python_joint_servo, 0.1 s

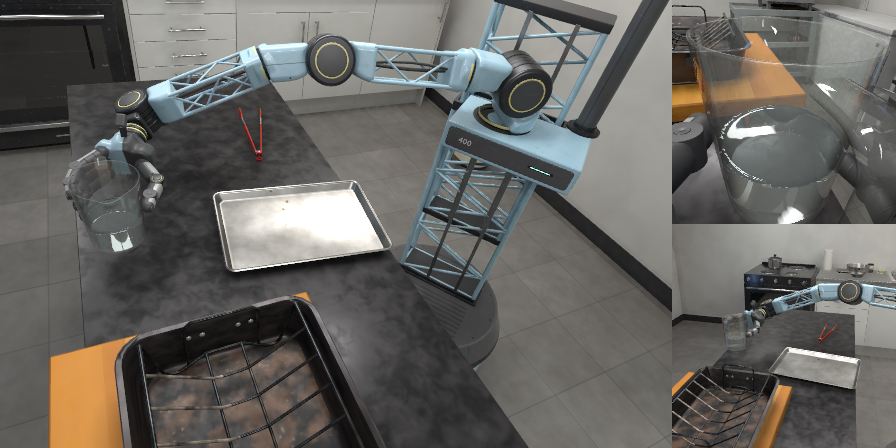R joints 55 83 20 32 64 78 -23, 889 -550 1042, 79 60 -14, 60 -80 1, 101, tips 0 -64 176, 30 64 179, 0 60 178, -30 56 178. Torso joints 561. Camera 1301 108 1659, -68 -30 -67, -50 85 13
arm.servo_j([0.957, 1.444, 0.351, 0.561, 1.125, 1.361, -0.393])
arm.gripper.move(0.101)
arm.move_thumb(0.000, -0.064, 0.176)
arm.move_index(0.030, 0.064, 0.179)
arm.move_middle(0.000, 0.060, 0.178)
arm.move_ring(-0.030, 0.056, 0.178)
torso.move(0.561)

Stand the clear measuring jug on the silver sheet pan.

arm.servo_j([0.948, 1.437, 0.311, 0.564, 1.172, 1.375, -0.398])
arm.gripper.move(0.086)
arm.move_thumb(0.000, -0.039, 0.175)
arm.move_index(0.030, 0.057, 0.180)
arm.move_middle(0.000, 0.045, 0.178)
arm.move_ring(-0.030, 0.042, 0.177)
torso.move(0.559)
